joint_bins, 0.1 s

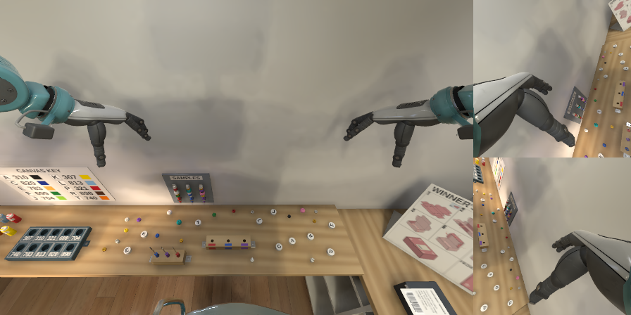R joints 57 74 -41 113 89 -72 -1, 427 -328 506, 0 0 -100, 82 57 0, 96, tips 15 -12 123, 21 106 124, 4 106 125. L joints 63 68 -46 118 83 -74 11, 427 272 506, 0 0 -100, -82 58 0, 96, tips 15 12 123, 21 -106 124, 4 -106 125. Torso joints 607. Base. Head 0 45. Camera 93 0 807, 71 0 -71, 0 -100 0

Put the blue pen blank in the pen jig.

125 127 132 128 127 127 128 255 128 128 128 128 128 128 128 128 128 125 127 132 128 127 126 128 255 128 128 128 128 128 128 128 128 128 121 128 128 128 128 128
